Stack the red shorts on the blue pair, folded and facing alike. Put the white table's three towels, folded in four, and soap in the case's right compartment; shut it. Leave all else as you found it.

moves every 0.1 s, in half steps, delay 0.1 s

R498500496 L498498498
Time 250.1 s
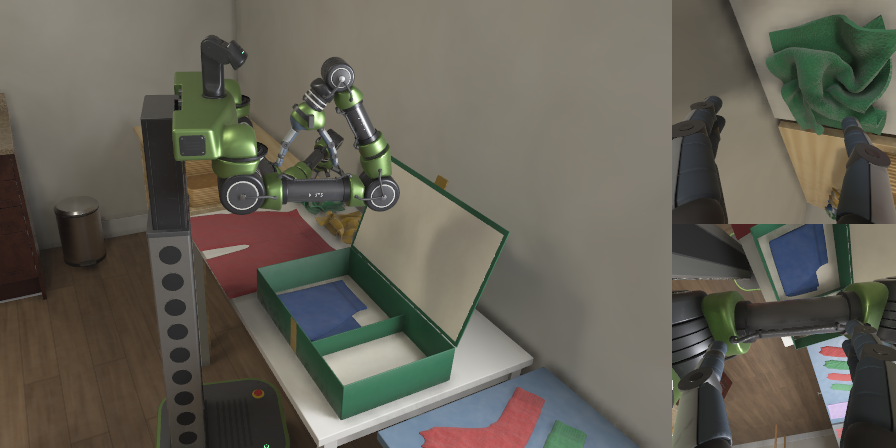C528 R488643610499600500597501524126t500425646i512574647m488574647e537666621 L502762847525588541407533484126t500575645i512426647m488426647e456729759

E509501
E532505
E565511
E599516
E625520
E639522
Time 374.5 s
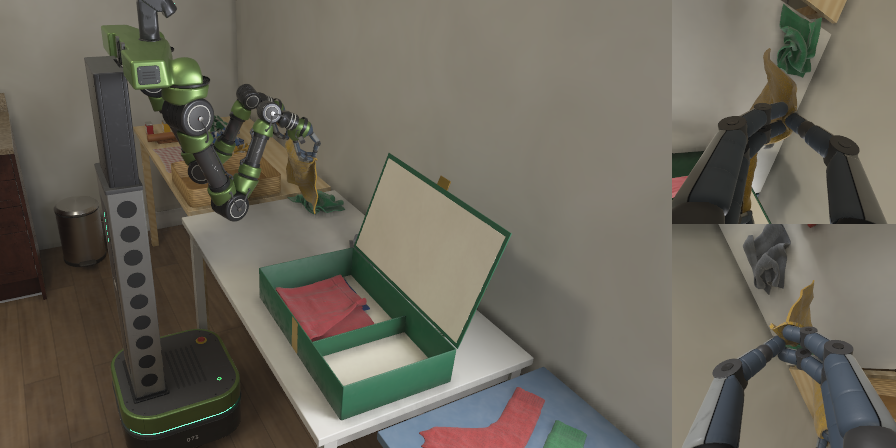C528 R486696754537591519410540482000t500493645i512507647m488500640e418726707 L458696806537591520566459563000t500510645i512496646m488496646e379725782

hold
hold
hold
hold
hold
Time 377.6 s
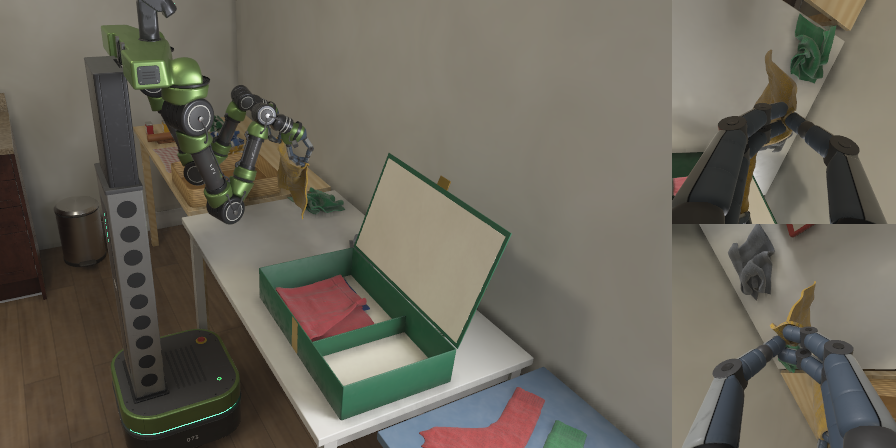C528 R479700749531594517408534481000t500493645i512507647m488500640e414728704 L450700803532593516568465565000t500510645i512496646m488496647e375727781

R469526481496500509500 L467524489496500509500
R471528482496500509500 L468528488494500508500
R472530485496500509500 L468530488493500510500
R472532485495500511500 L471532487493500510500
R471536487495500511500 L473536487495500511500
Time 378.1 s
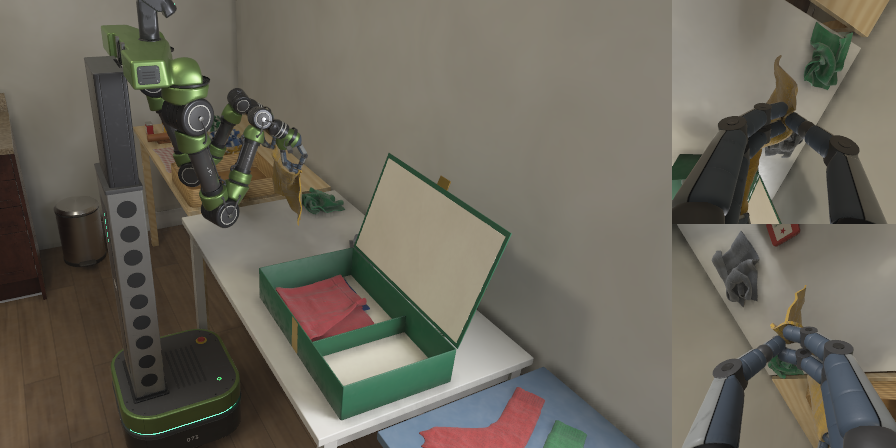C528 R473706745525596513406528480000t500493645i512508647m488500640e410729700 L444706801526596513570472566000t500510644i512496646m488496647e369729781

R474542486495500511500 L474542486495500511500
R474546486495500511500 L474546486495500511500
R475552487492500512500 L475552487494500513500
R478554490492500512500 L478554490494500513500
R487554494492500512500 L485554493494500513500
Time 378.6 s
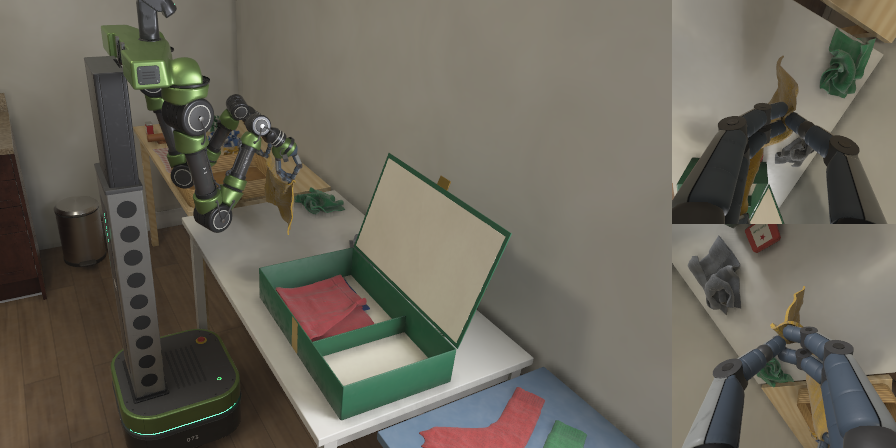C528 R467715742518598509404519479000t500493645i512508647m488500640e405731695 L438715798518598509572481567000t500510644i512496646m488496647e362731780

R496554498495500511500 L496554498493502510500
R511552505496498509500 L511552505494502508500
R521550512496496509500 L523550513494504508500
R534548518496496509500 L531548519496504509500
R541546521496496509500 L539546520496504509500
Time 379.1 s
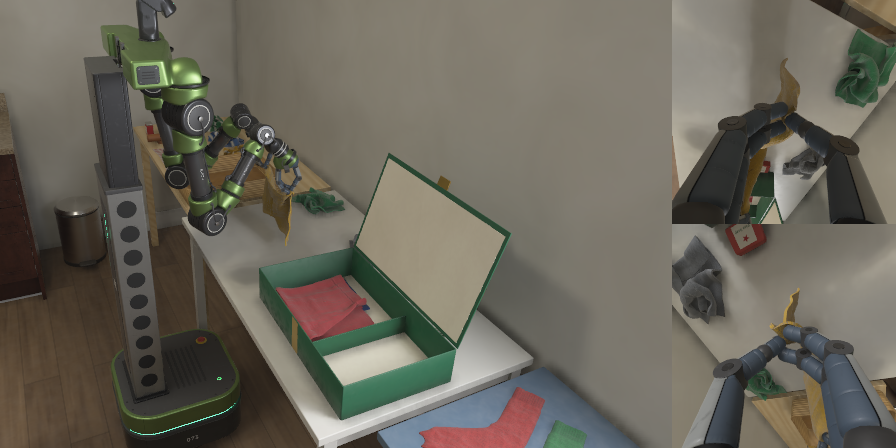C528 R467726743510599505403511478000t500493645i512508647m488500640e402732691 L438726798510599505574490567000t500510644i512496647m488496647e357731781

R543546522497496507500 L541546521497502507500
R541544521497496505500 L541544521497502507500
R537542519496498505500 L539542520497502505500
R536540519497498503500 L537540519498502504500
R536538519498498504500 L536538519498502504500
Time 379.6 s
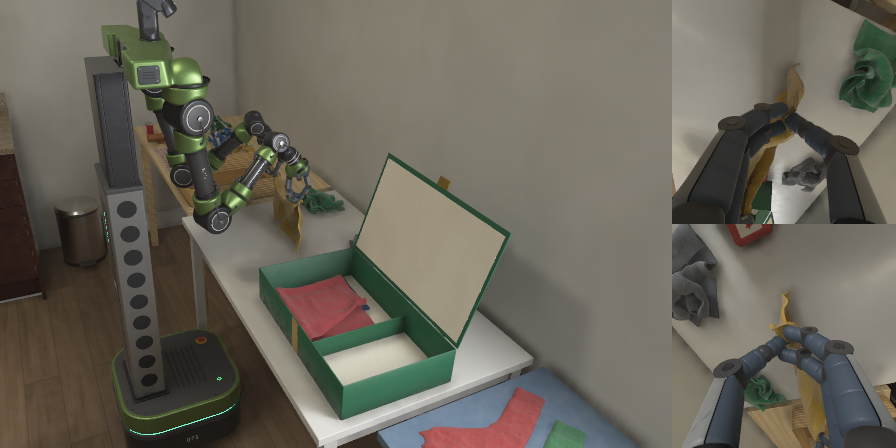C528 R476736747504600502403504475000t500493645i512508647m488500640e406731694 L447736803504600502576496565000t500510644i512496647m488496647e361731782

R537536519498498504500 L536536519
R536536519m500494497 L535534520498502504500
R536534519498498504500 L536534519
R534532518 L534532518499502502500
R532530517 L532532517
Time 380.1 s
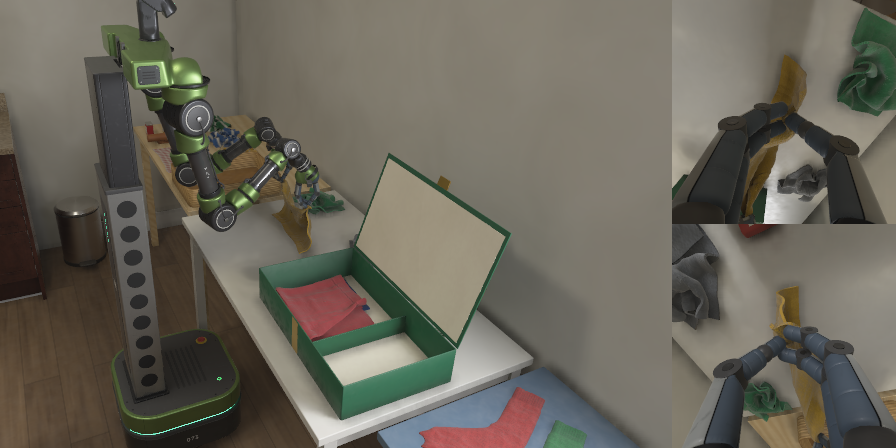C528 R484744751501600500403501474000t500493645i512508647m488499640e410730696 L455744807501600500577499564000t500510644i512495647m488496647e366730784

R530528516500498500500 L530530516500502500500
R528528515 L528528515500502500500
R527528513 L526526514
R527526513501498498500 L525526514500502500500
R525524512501496498500 L525524514
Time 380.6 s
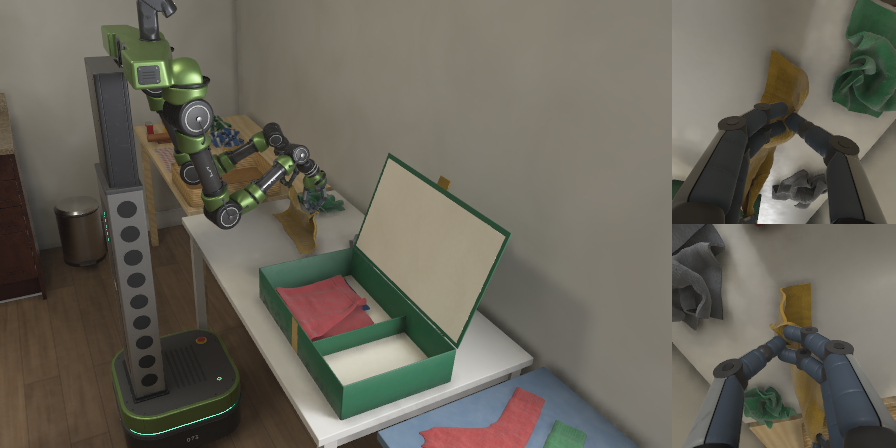C528 R490750755500600500404499473000t500493645i512508647m488499640e413729699 L461750810500600500578500563000t500510644i512495647m488496647e370729785

R523522513 L525524514498502499500
R523522513 L523522513499502497500
R523522513500498500500 L523522513501502498500
R523522513 L521522512501502498500
R520518509 L522518510
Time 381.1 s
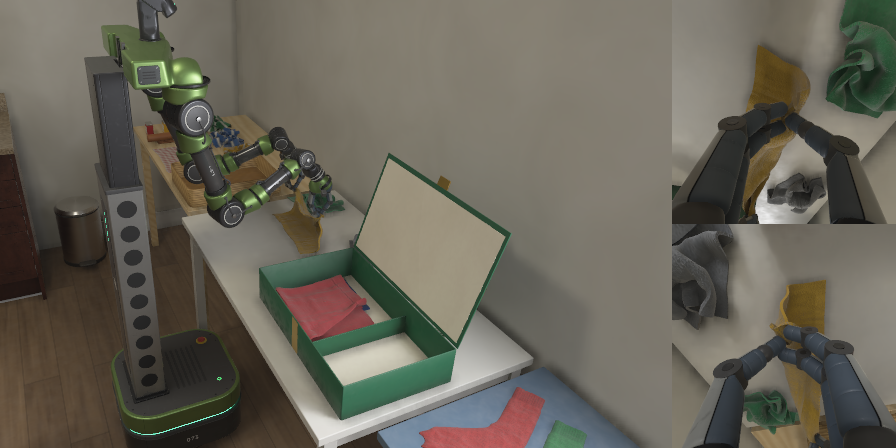C528 R496756757500600500404500471000t500493645i512508647m488499640e416728701 L467756813500600499578500562000t500510644i512495647m488496647e372728786

R515514507 L515512507500502500500
hold
hold
R498498499
hold
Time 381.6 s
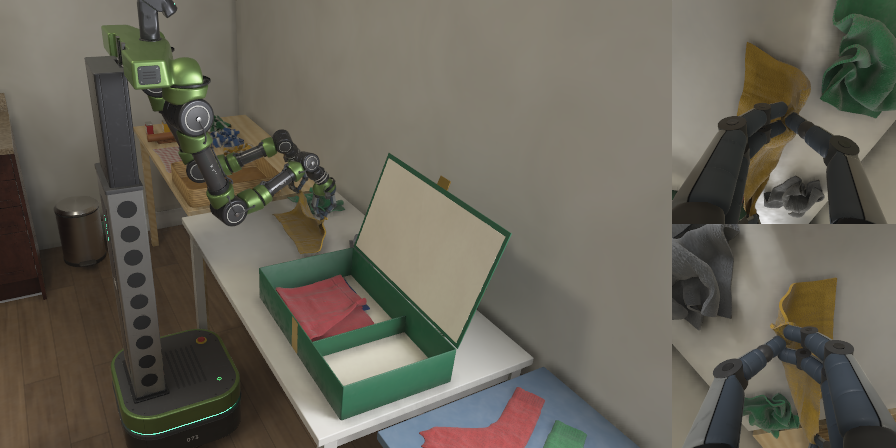C528 R499759759500600500404500471000t500493645i512508647m488499640e418727702 L470758815500600500579500561000t500510644i512495647m488496647e375727787

hold
R494502493501498498500 L492502503501500498500
R490506489502498496500 L486506507502500496500
R484510482503498495500 L478508510
R481510478 L475510511503500495500
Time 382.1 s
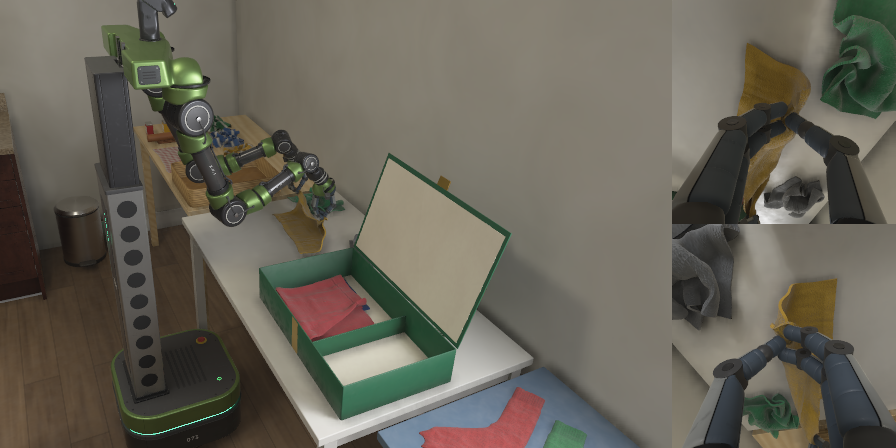C528 R498759758501600500405501470000t500493645i512508647m488499640e417728701 L469759815501600500579500561000t500510644i512495647m488496647e373727787

R478514477503500495500 L473512510503500495500
R478518477505500494500 L472516507505500494500
R476520476505500494500 L472516505505500494500
R474522475505502494500 L471520502506498492500
R473522477503502493500 L470520499504498491500
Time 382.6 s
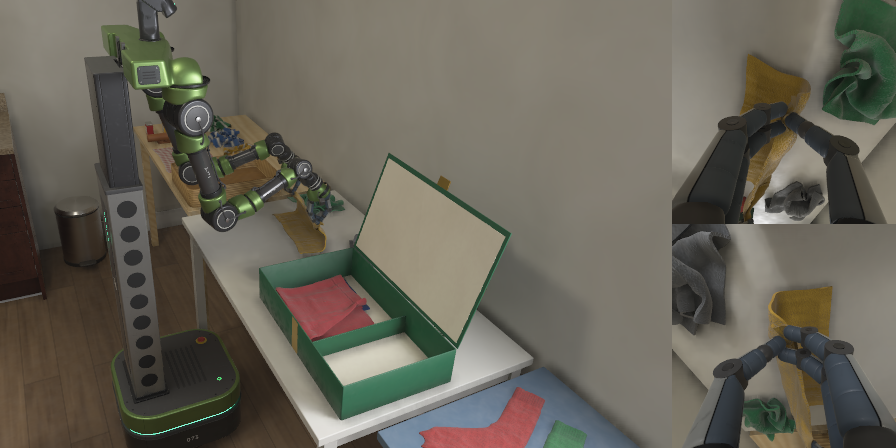C528 R495762754504600502405505470000t500493645i512508647m488499640e410730695 L465761817504600502579496561000t500510644i512495647m488496647e366729786

R474524479504504491500 L470522499504496491500
R477524483504502491500 L472520498503496493500
R479524484503502493500 L475520497503498493500
R482520487503502495500 L478518494503498495500
R485518489503502495500i500473486 L481518493503498495500
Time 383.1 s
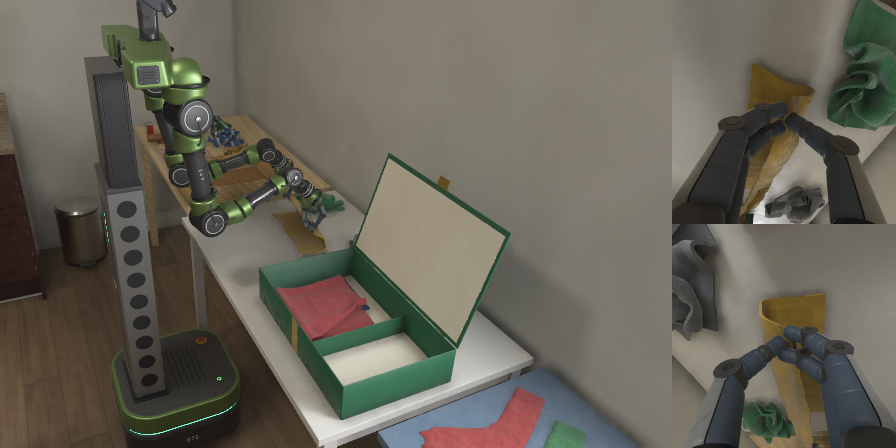C528 R490767750510599506405511472000t500494645i512508647m488499640e402732689 L459766817510599505577489562000t500510644i512495647m488496647e357731784

R489512491502502496500
hold
hold
hold
hold
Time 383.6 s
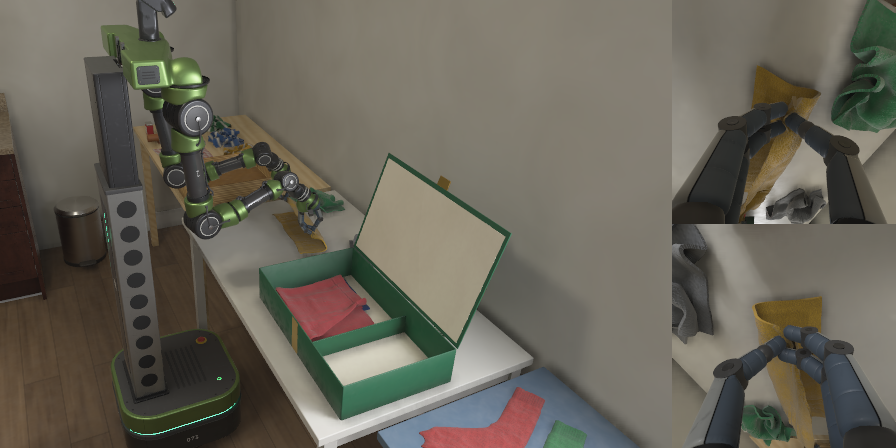C528 R488770749512599507405514473000t500494645i512508647m488499640e399732686 L457769816513599506577486563000t500510644i512495647m488496647e353732783

R493506497501498498500 L494506499503500499500
R487512494500498496500 L493512497503500497500
R481518493501496494500 L489520495504500495500
R481522493502496492500 L488524492503498493500
R479526493502494490500 L484528491504498491500
R477530492502494490500 L484532491505498489500
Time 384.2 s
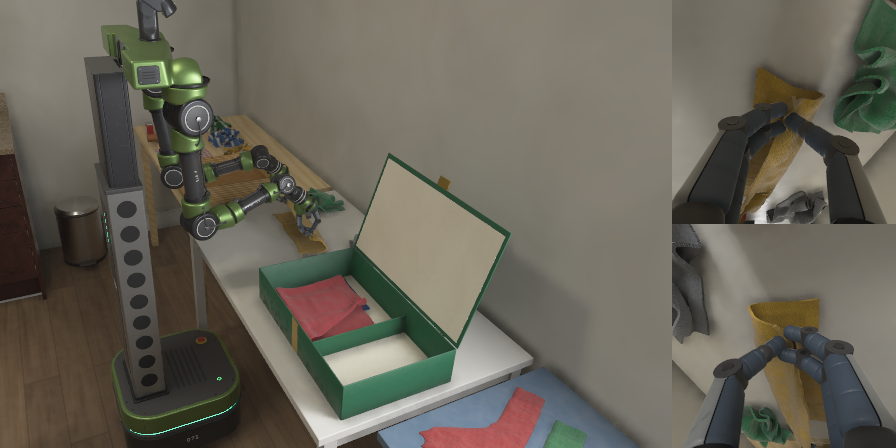C528 R486772748514599508405516472000t500494645i512508647m488499640e395733684 L456771815514599508576484563000t500510644i512495647m488496647e350732782

R474532490503492488500 L483536490507500490500
R474534490503492488500 L482536492507500490500
R474536490506494487500 L480536491507500490500
R476534491506494487500 L482534492506500487500
R477532492506496487500 L481534493506500487500
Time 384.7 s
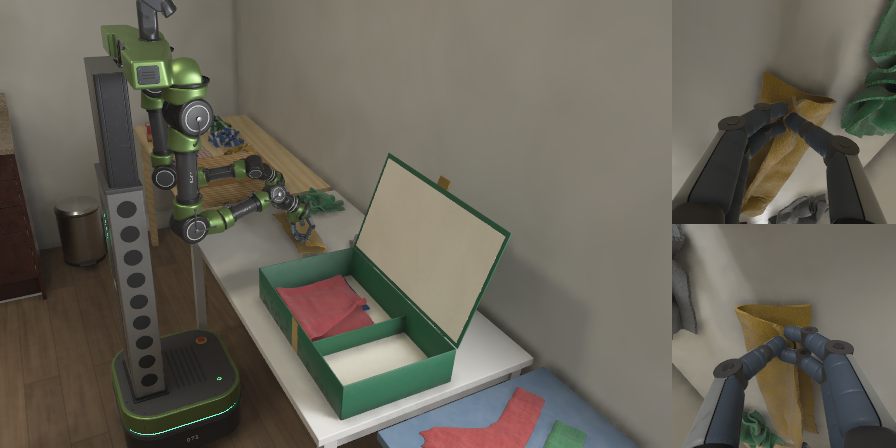C528 R481779746522597511409525468000t500494645i512508647m488499640e388732678 L453779814522597512574476562000t500510644i512496646m488496646e342733780

R479528493503496488500 L483532494505500489500
R483524494504496491500 L483528494504500491500
R485522493503496493500 L485524495504500491500
R489514495
L495506497
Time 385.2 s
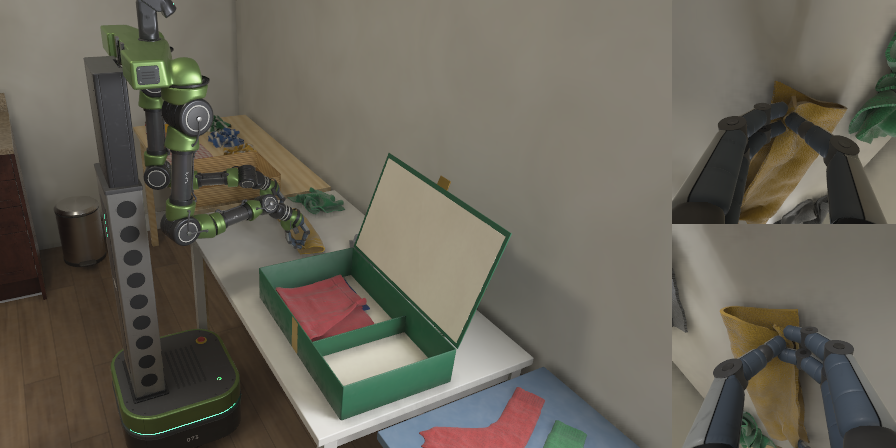C528 R478785745529594515412533466000t500494645i512508647m488499640e383731672 L449785812529595515572468561000t500510644i512496646m488496646e336732779

R496502498
hold
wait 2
Rt500524485i500476488m500497498 Lt500475486i500520489m500520489
Rt500510493i500490494m500506502 Lt500488494i500507495m500506495
Rt500493499i500505498m500516505 Lt500504499i500491499m500491499
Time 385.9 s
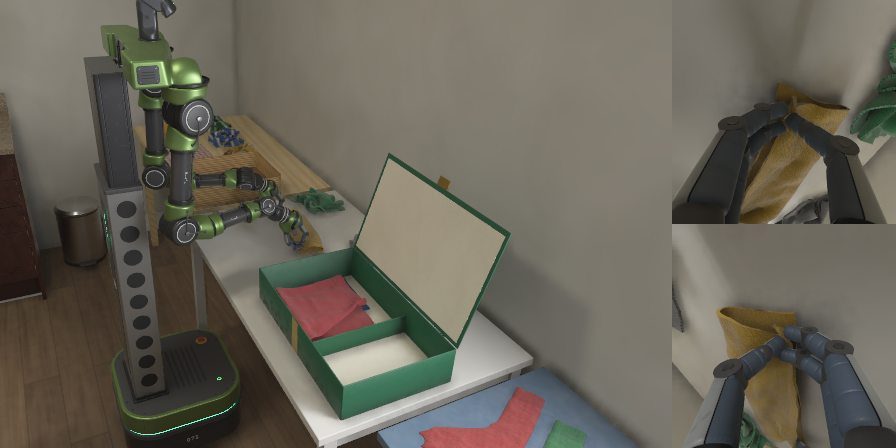C528 R477786745530594516412533466000t500494645i512508647m488499640e382731672 L449786812530594516572467561000t500510644i512496646m488496646e334732779

Rt500486501i500510500m500519506 Lt500510501i500486500m500485500
Rt500484502i500511500m500520506 Lt500513502i500485501m500485501
Rt500486502i500509500m500518505
Rt500494501m500516504 Lt500503501i500496501m500496501
Rt500500501m500515504
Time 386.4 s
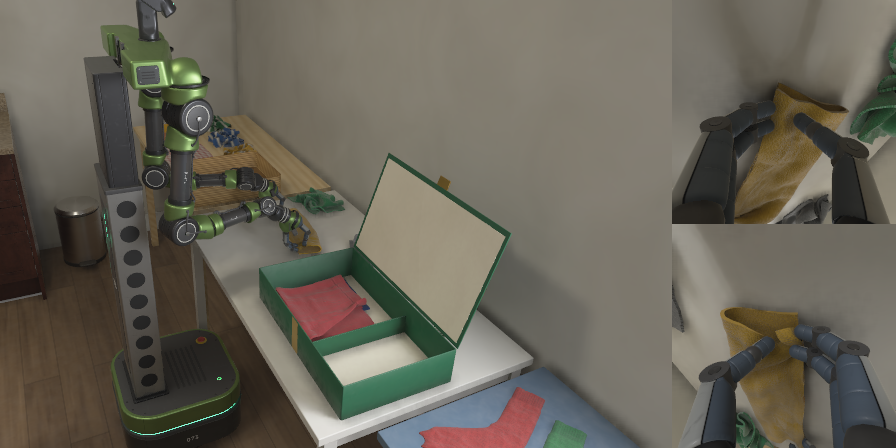C528 R477786745530594516412533466021t500479645i512521647m488514645e382731672 L449786812530594516572467561023t500520645i512481647m488481647e334732779

Rt500503499i500497499m500501501 Li500501500m500501500
Rt500509497i500492498m500490498
Rt500513495i500488497m500483495
Rt500512495i500489497m500486495
R498498499501500498500t500495503i500503502m500504501
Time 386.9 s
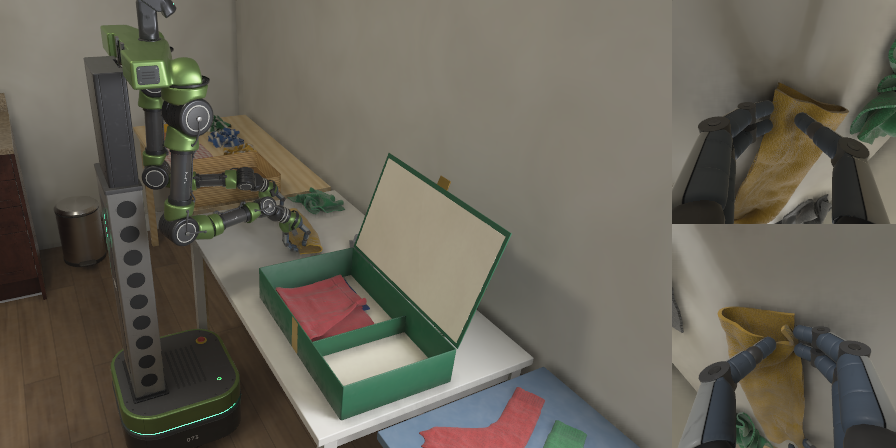C528 R477786745530594515412533466014t500485643i512517645m488515646e382731672 L449786812530594516572467561023t500520646i512481647m488481647e334732779

Rt500491504
Rm500509503
Rt500496501
Ri500501500
R493494497 L495494497
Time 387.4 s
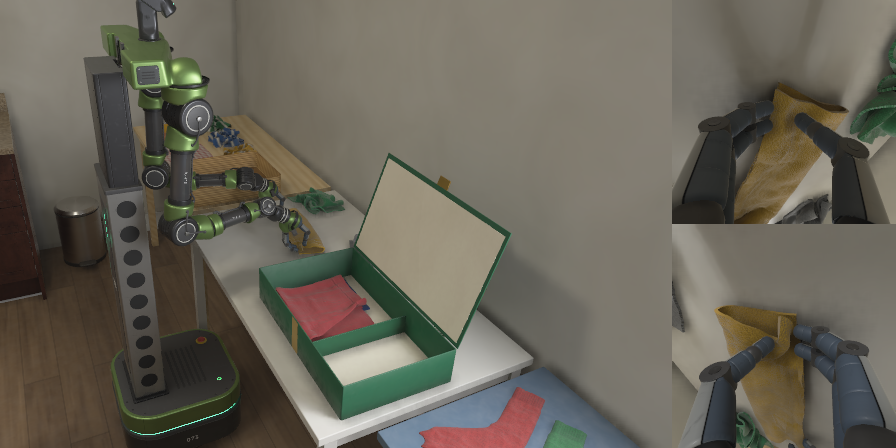C528 R477786745530594516412534466021t500481645i512519647m488519646e382731671 L449786812530594516572467561023t500520646i512481647m488481647e334732779

R483482490 L484484492
R474470486499502502500 L472472489499500502500
R475460487498506504500 L468462488498500504500
R484452492498510508500 L468452492497498507500
R494444499499516513500 L469444497495498511500
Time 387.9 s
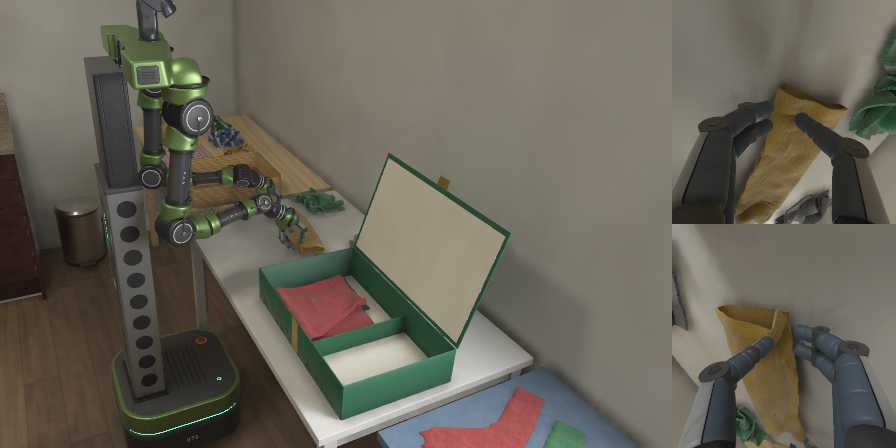C528 R473781743530594515411533468022t500480645i512519647m488519646e380731669 L445782811529594515572468561023t500520646i512481647m488481647e331732778

R497436505499520517500 L470436504492498512500
R496430509498524519500 L470428508491496516500
R494430513498528519500 L470424513491496516500
R492434514498530519500 L471422515490496517500
R492442516498534519500 L470426517491496516500
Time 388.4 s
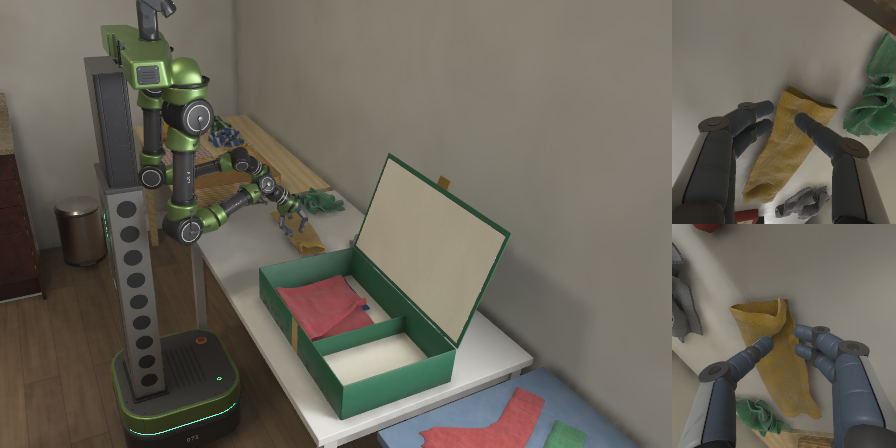C528 R473770744521597511405523480022t500480645i512519647m488519646e385732673 L439770812521597511573477564023t500520646i512481647m488481647e331732778

R495448520497536516500 L471430520492494514500
R498456523498540514500 L473434521494494513500
R503460528499540513500 L475436521494494513500
R506464531499540513500 L475440521495494511500
R509468533497538512500 L477444520493492510500
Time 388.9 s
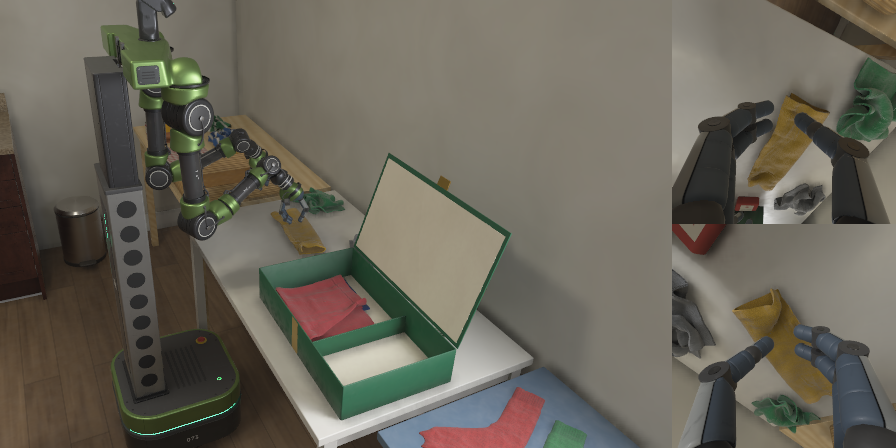C528 R472759748512599505401512505022t500480645i512519647m488519646e395733684 L434755816511599506572488568023t500520646i512481647m488481647e337732779

R509474533497536512500 L479452521496492509500
R510478535498534510500 L482456520496494509500
R511482534498532508500 L483462518496494509500
R511486534498530508500 L485466517495496506500
R510490531498526508500 L486472516497496507500
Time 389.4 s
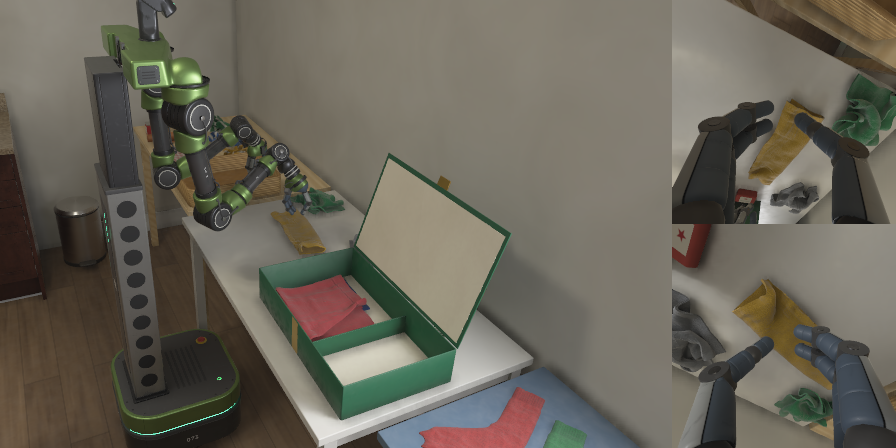C528 R474754756505600501406504532022t500480645i512519647m488519646e405731697 L429745820504600502569496572023t500520646i512481647m488481647e344733781

R510494531498524508500 L488476517497496507500
R510494527499520506500 L490480513497496505500
R506496516
L497492503
R498500499500502500500
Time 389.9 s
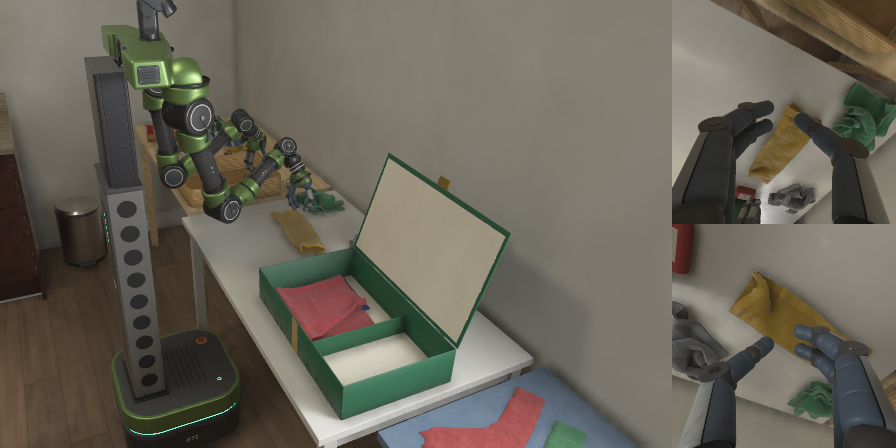C528 R476753762500600500411500546022t500480645i512519647m488519646e412728706 L427741823500600500568500574023t500520646i512481647m488481647e349732783

hold
hold
L498500499
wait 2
L498502499
hold
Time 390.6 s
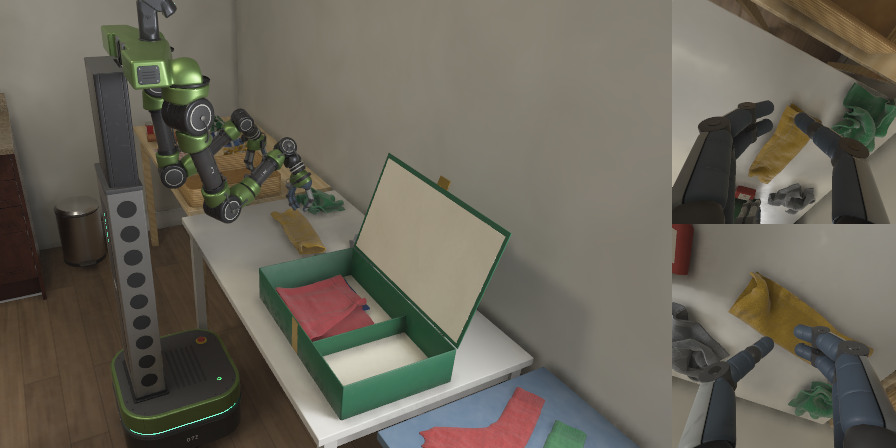C528 R476753762500600500411500546022t500480645i512519647m488519646e412728706 L427741824500600500568500574023t500520646i512481647m488481647e349732783

hold
hold
R498508510500506500500t500496500i500503500m500503500 L499498497
R497516521500514500500t500488500i500512500m500512500
R497526531500520500500t500484500i500515500m500516500
R495530535501524498500i500513500m500513500
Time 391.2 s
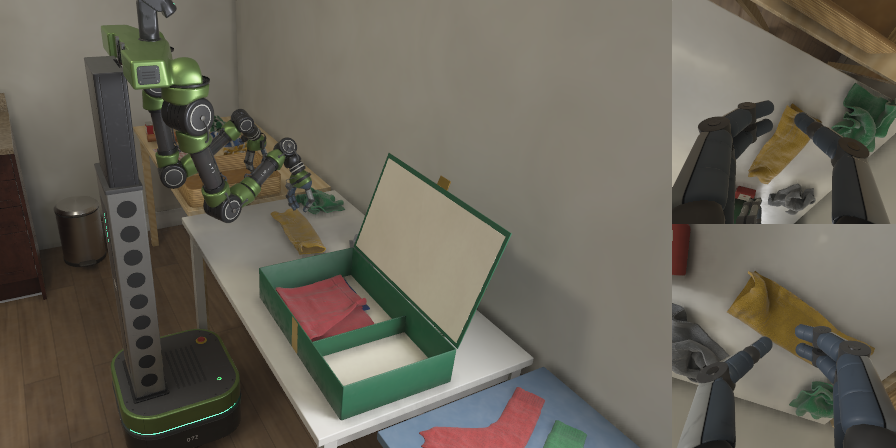C528 R476754763500600500413500549029t500476645i512522647m488522647e412727707 L427741823500600500568500574023t500520646i512481647m488481647e349732783

R494536537501528498500
R495538540503530499500
R495542540502532501500
R495546540502534501500
R497550540500536500500
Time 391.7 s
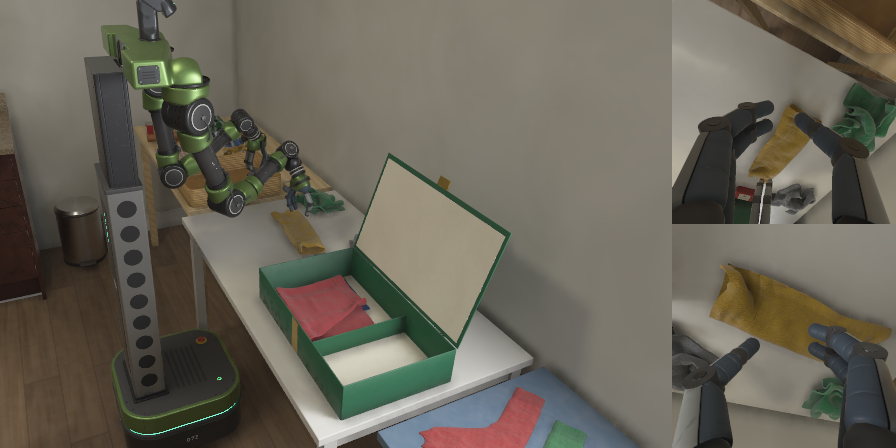C528 R475762771500600500424500565054t500464645i512535647m488535647e414725713 L427741823500600500568500574023t500520646i512481647m488481647e349732783

R497552540500538500500
R498552539502538501500
R497552536502538501500
R497550530502538501500
R498546523501534498500
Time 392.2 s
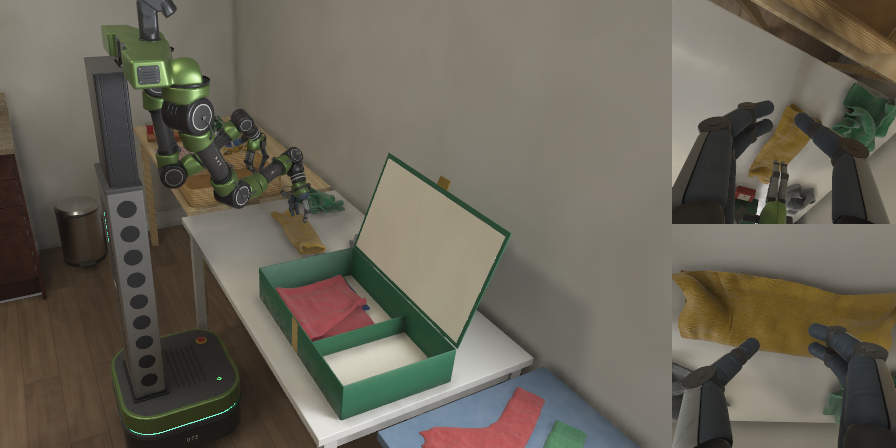C528 R475773780500600500444500583054t500464645i512535647m488535647e419720721 L427741824500600500568500574023t500520646i512481647m488481647e349732783

R498544514501526498500
R498544508500518500500
R497544501
R498538499
R499526497
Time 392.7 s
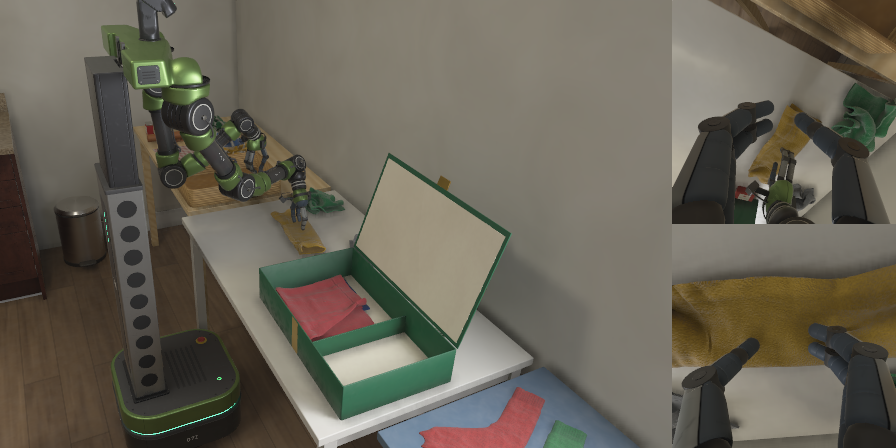C528 R475783783500600500460500592054t500464645i512535647m488535647e422716727 L427741824500600500568500574023t500520646i512481647m488481647e349732783

hold
hold
hold
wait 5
R499500497
R499502497
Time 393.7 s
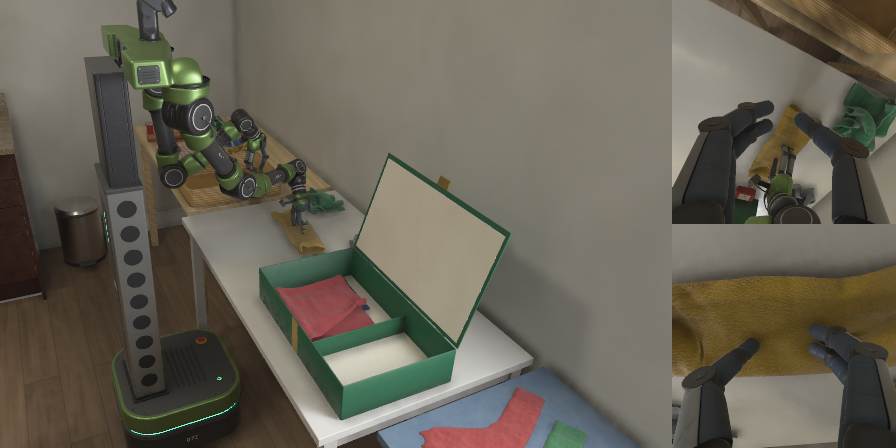C528 R475786783500600500460500592054t500464645i512535647m488535647e422716727 L427741824500600500568500574023t500520646i512481647m488481647e349732783

R499506497
R499506497
R499506497
R499506497
R499506497
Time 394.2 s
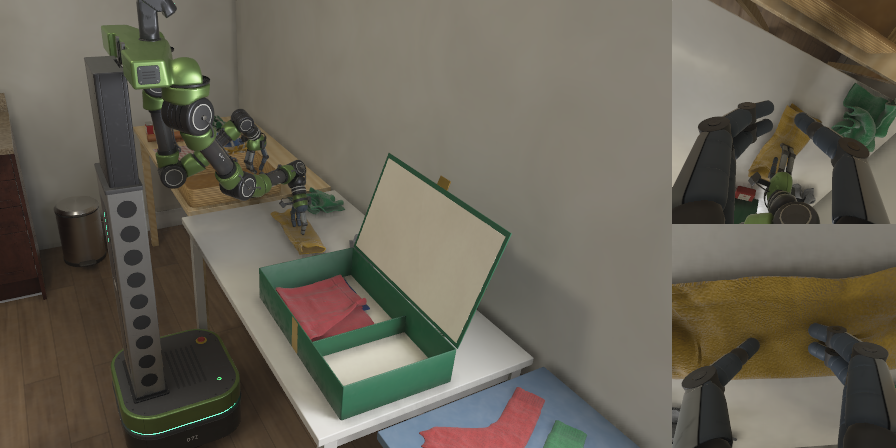C528 R475788783500600500460500592054t500464645i512535647m488535647e422716727 L427741824500600500568500574023t500520646i512481647m488481647e349732783

hold
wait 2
Rt500505500i500495500m500495500
R498502499
R498504499t500505500i500495500
Rt500505500i500495500m500495500
